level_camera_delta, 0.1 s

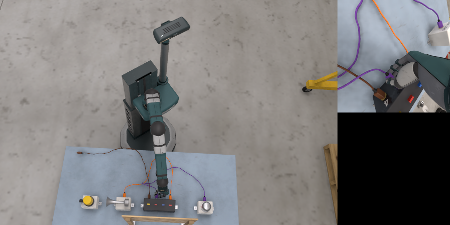R 42 2226 353, -57 78 -25, 82 56 -10, 11, tips 15 31 125, 24 56 126, 6 58 125. Base. Camera 3116, 5 91 41, 100 -5 0

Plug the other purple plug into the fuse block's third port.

R500500497500500500489t502515496i499494498m500493497 B500500500
